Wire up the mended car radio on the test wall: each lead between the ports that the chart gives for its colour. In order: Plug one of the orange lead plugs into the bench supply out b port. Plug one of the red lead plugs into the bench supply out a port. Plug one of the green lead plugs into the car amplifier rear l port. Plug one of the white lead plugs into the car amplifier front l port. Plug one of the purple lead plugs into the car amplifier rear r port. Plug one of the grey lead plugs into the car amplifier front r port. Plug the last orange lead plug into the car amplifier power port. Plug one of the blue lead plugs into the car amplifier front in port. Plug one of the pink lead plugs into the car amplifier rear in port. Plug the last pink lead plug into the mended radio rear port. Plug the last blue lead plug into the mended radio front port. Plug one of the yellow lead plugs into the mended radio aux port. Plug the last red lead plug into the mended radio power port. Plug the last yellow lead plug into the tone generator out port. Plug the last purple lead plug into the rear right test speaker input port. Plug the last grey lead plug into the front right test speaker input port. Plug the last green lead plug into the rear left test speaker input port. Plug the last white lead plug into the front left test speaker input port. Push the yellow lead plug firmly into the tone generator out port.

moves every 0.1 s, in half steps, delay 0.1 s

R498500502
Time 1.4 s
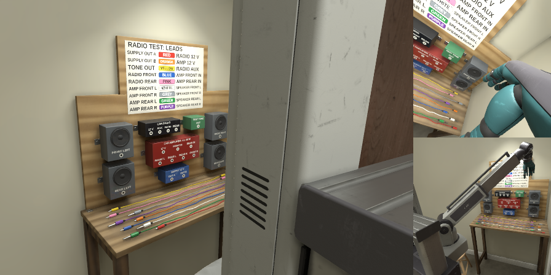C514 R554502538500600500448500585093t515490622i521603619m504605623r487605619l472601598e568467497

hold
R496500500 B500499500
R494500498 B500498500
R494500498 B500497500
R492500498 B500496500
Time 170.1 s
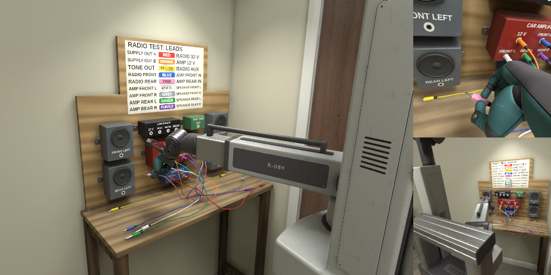C514 R451602504456590496496503600000t519537605i519556603m507532570r492528564l483531556e498559465

R534458544500536496500
R534458546500536496500
R535458548502536496500
R535458550502536498500
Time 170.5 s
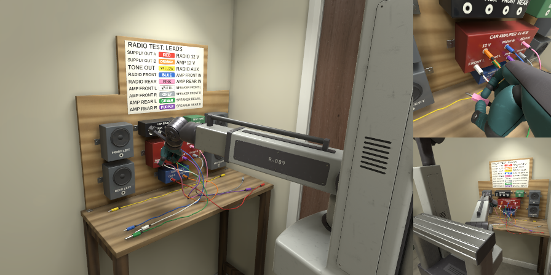C514 R458594513458591506520503598000t518537605i519556603m507532570r492528564l483531556e498553467

R533458552500536498500
R531458556500536496500
R533456560500536496500
R535454564500536496500
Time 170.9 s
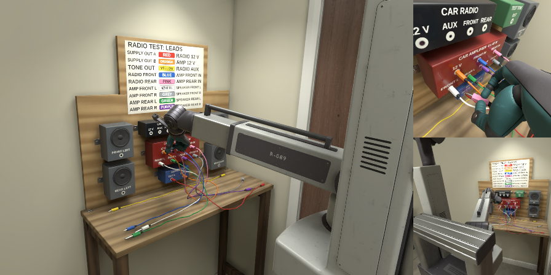C514 R465584524463591517546501589000t518537605i519556603m507532570r492528564l483531556e495545474

R532454570500534498500
R528458572500532498500
R524462571500528496500t504526477i506477478
R517470563500522498500t504527476
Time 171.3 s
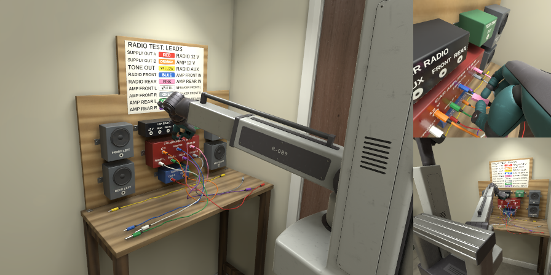C514 R473573541471592526569501573000t518537605i519556603m507532570r492528564l483531556e490534490

R509480547500516500500t503524480i505479481m500500499r500500498
R504490532500510498500t502520484i504482485m500500498r500500497l500501499
R501496518502504498500t502516488i503486489
Rt502514490i503487491
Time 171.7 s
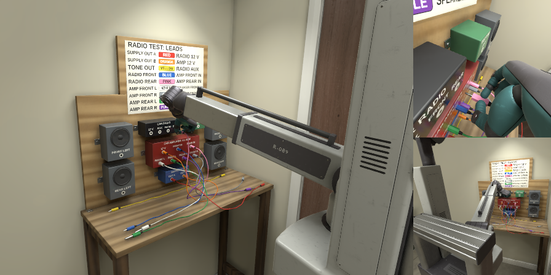C514 R474570549474592529574500567000t518537605i520556603m507532569r492528563l483531555e488531497

Rm500500501r499500500l501500501
hold
hold
hold
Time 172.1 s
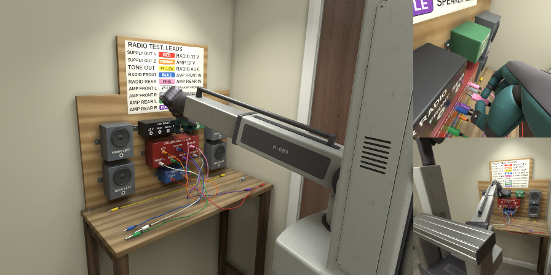C514 R474570549474592529574500567000t519537605i519556603m507532569r492528563l483531555e487532497

hold
R500498506500498502500
R495496510500496502500
R493496514500494502500
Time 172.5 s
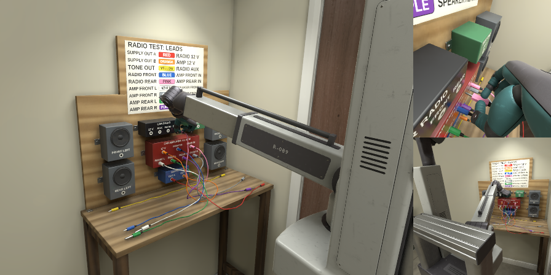C514 R473570550473592529573500568000t519537605i519556603m507532569r492528563l483531555e487531498

R491496516
R493496512502498500500
R498498508
R500500504
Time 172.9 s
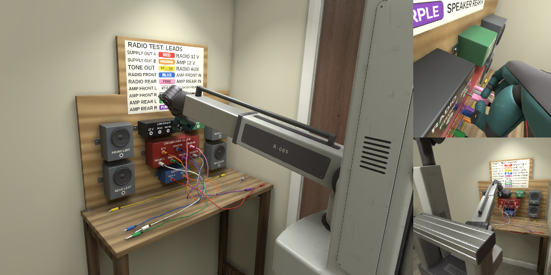C514 R472569552472591529572500570000t519537605i519556603m507532569r492528563l483531555e487531499

hold
hold
hold
R500500504
R498500506
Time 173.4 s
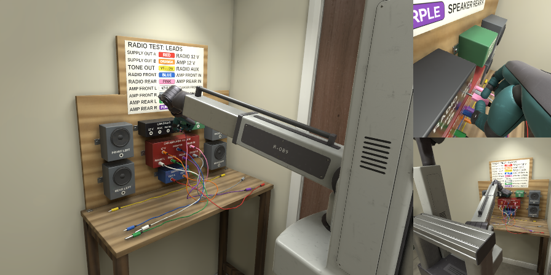C514 R471569552472591529572500570000t519537605i519556603m507532569r492528563l483531555e486531499

R495500510
R491502514
R489502517t502517488i504485488r500501500l500500502
R487502519t502520486i504483486
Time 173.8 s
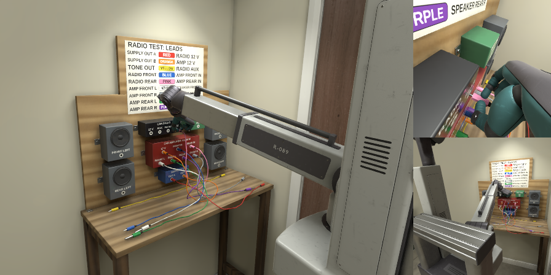C514 R470569553472591529572500570000t518537605i519556603m507532569r492528563l483531555e485531501

R487504519t504522483i505480483
R489504515t505525480i506479480l501500501
R491502516t505527477i506477478
Rt505528475i506476476
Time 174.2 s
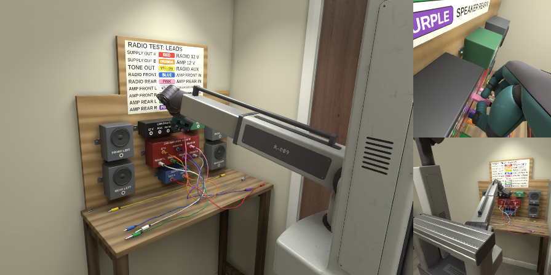C514 R469569554472591529572500569000t517537604i519556603m507532569r492529564l483531556e483531502

hold
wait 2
R495502510
R500502506
R502502504
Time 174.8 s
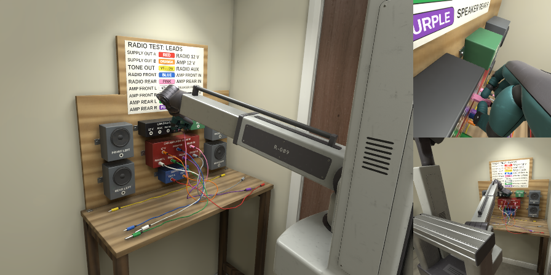C514 R469569555472591530572500569000t516538604i519556603m507532569r492529564l483531557e483531502

R504500500t505522482i505480483
Rt501509495i501492495
Rt499500500i500501500r500500499
Rt499499499r500500499
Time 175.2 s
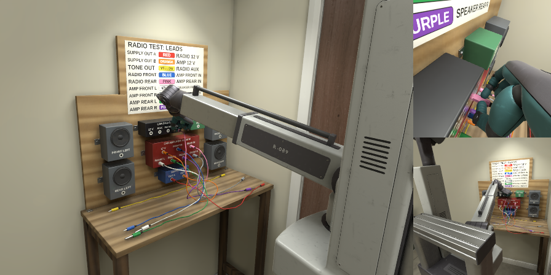C514 R469569554472591529572500569000t516537605i519556603m507532569r492529564l483531557e484531502

Ri500501500r499500500
Rt500499499i500501500r499500500
Rt500497501i500503501r500500499
Rt500493499i499508501m500501505r500500503l500500503
Rt500492500i498509502m500502509r500501506l500500505
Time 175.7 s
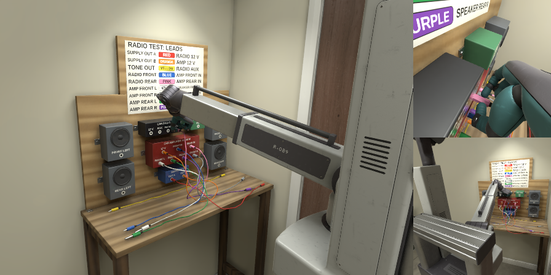C514 R469569554472591529572500570000t516533605i519561604m507532571r492529565l483531557e484531502

Rt501496499i499504501m500502509l500501510
Rt501501500m499503509l500500506
R504492500m499501504r500501503
R506482494t501501500m499502507r499501507l500501506
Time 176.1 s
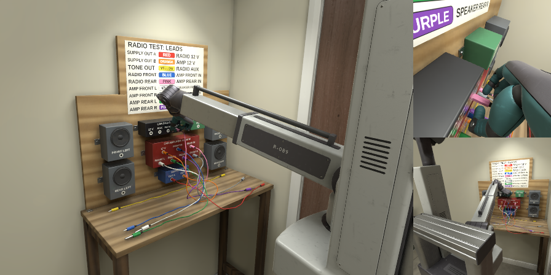C514 R469568554472591529572500570006t517530604i518566605m506535581r492530572l482531565e484530501

R513468485498496500500m500501505r499500505
R519460473498492498500m500501503r499501503
R523468451498484496500m500501502r500501501l500501502
R518486429496474494500
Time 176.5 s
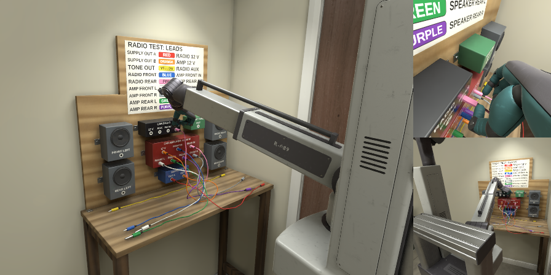C514 R473561547472592526567499574006t518530604i518566605m506536586r491531578l482532570e489524495

R510516424496470492500
R502540430495468490500
R493550440495466490500
R493552448495466490500
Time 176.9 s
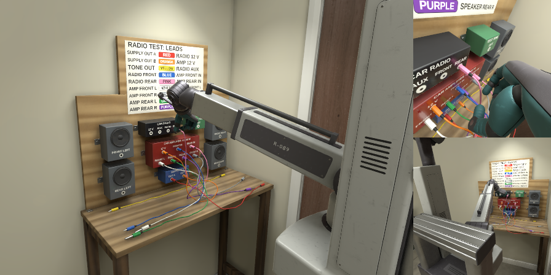C514 R473568530473595517546498589006t518530604i518566605m506536587r491532578l482532570e496529481

R493554454495466490500
R490554457494466492500
R490554461494466492500
R492552464495466490500
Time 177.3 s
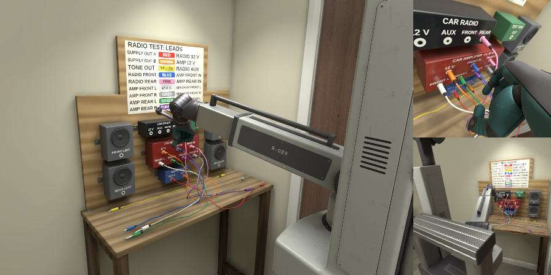C514 R471579521477597508525498597006t518530604i518566605m506536587r491532578l482532570e499536475

R492552464495466490500
R490552465494466492500
R490554465494466492500
R490554467495466490500
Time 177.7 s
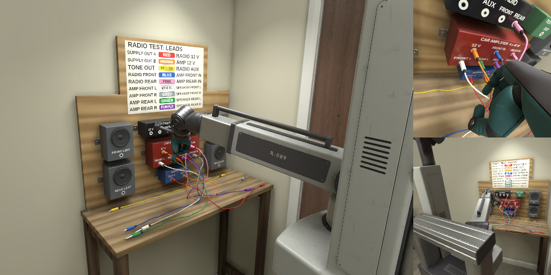C514 R469591512484599499498500600006t518530604i518566605m506536587r491532578l482532570e501545471

R488554467495468490500
R488556467494468492500
R488560467494466492500
R488560467495466490500
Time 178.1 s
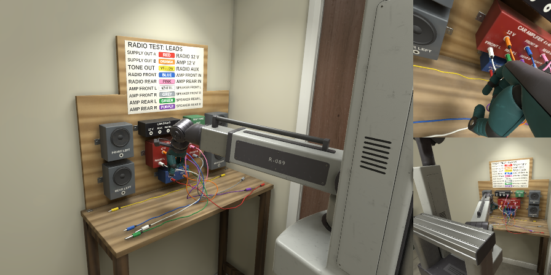C514 R466604504493599493473505596006t518530604i518566605m506536587r491532578l482532570e502554468

R488564465495466490500
R486568465494466492500
R486574463494468492500
R484580463494468492500
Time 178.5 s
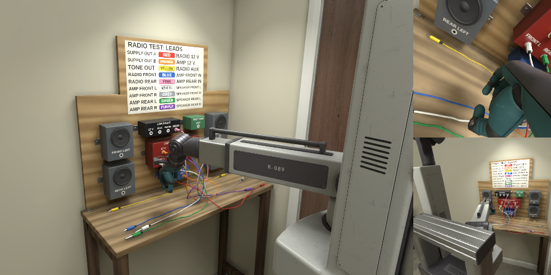C514 R463619495503599489449511585006t518530604i518566605m506536587r491532578l482532570e501564466

R484582471494472492500
R485578481496478494500
R488560495498488498500
R492542506498496500500
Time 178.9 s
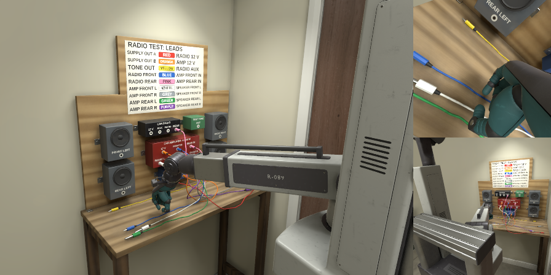C514 R459638489511599487434517574006t518530604i518566605m506536587r491532578l482532570e496580465

R496530506
R502524500
R510514493
R517508485
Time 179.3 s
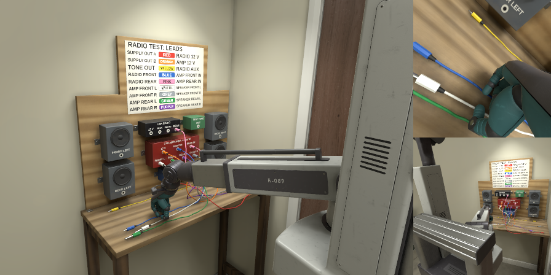C514 R460643489511599487434517573006t518530604i518566605m506536587r491532578l482532570e496585465

R519504481
R519502483
R513502491
hold
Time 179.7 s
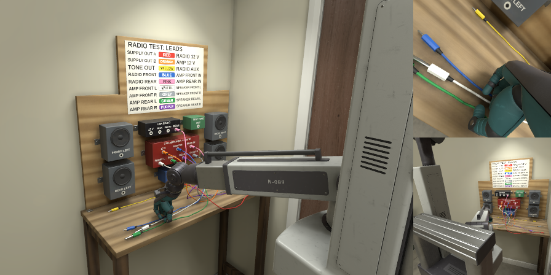C514 R463643486511599487434517573006t518530604i518566605m506536587r491532578l482532570e499585462

hold
hold
R506502496
R510502493
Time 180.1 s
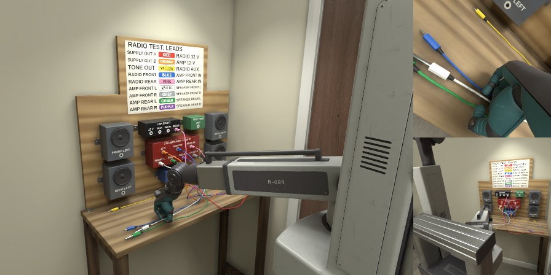C514 R463643485511599487434517573006t518530604i518566605m506536587r491532578l482532570e500585461

R515502487i499499501
R519502483
R517502485
R513504489
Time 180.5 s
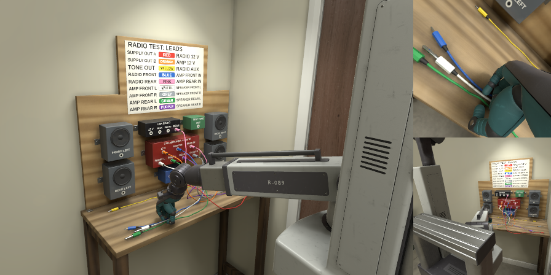C514 R466643482511599487434517573006t518530604i518566605m506536587r491532578l482532570e503585459

hold
hold
hold
hold
R502496500i500499500
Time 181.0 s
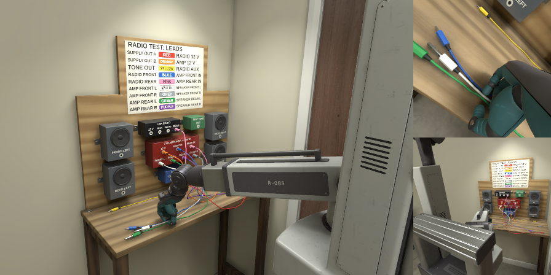C514 R467643481511599487434517573006t518530604i518566605m506536587r491532578l482532570e504585457

R500488502
R494476502500504502500
R488468499500510506500i500500499
R480466497500516508500
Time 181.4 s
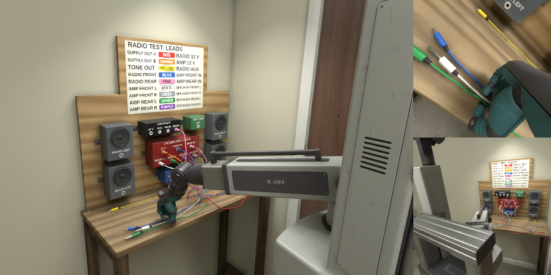C514 R466639481509599487436516575006t518530604i518565605m506536587r491532578l482532570e503581456

R472468494497522510500
R468476492497528512500
R469486488499530514500
R469490488499532516500
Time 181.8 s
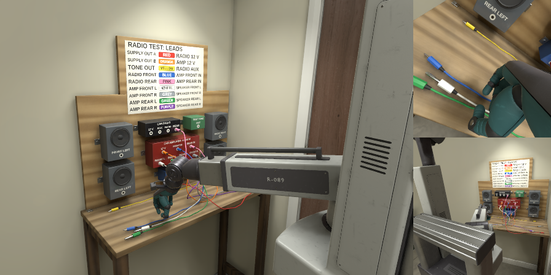C514 R460634479501599485447513584006t518530604i518565604m506536587r491532578l482532570e500578454

R469492488499532516500
R468492490499532514500
R468494490499532514500
R467498488499532516500
